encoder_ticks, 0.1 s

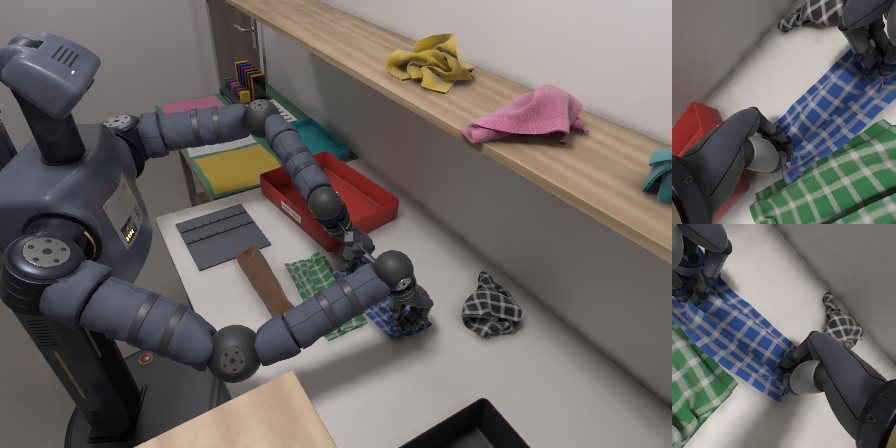R joints 63 16 -37 58 50 -83 -13, 687 -149 825, -17 -9 -98, 79 58 -19, 0, tips 12 44 123, 21 49 125, 3 51 126, -12 47 122, -27 49 110. L joints 96 12 -107 80 71 -73 92, 606 10 825, -17 -9 -98, -93 -31 19, 0, tips 14 -38 125, 23 -49 125, 6 -50 126, -10 -43 56, -22 -42 51. Torso joints 586. Base. Camera 488 -759 1588, 7 78 -62, 100 -8 1
2762,2226,1629,2710,2613,1105,1895,0,12,44,123,21,49,125,3,51,126,-12,47,122,-27,49,110,3135,2185,826,2956,2861,1223,3099,0,14,-38,125,23,-49,125,6,-50,126,-10,-43,56,-22,-42,51,586,0,0,2048

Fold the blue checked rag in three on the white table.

2756,2231,1632,2719,2614,1111,1894,0,19,75,106,19,29,115,5,40,120,-12,47,122,-27,49,110,3145,2184,809,2966,2859,1234,3113,0,19,-75,105,18,-31,117,4,-33,115,-10,-42,56,-21,-41,51,586,0,0,2048
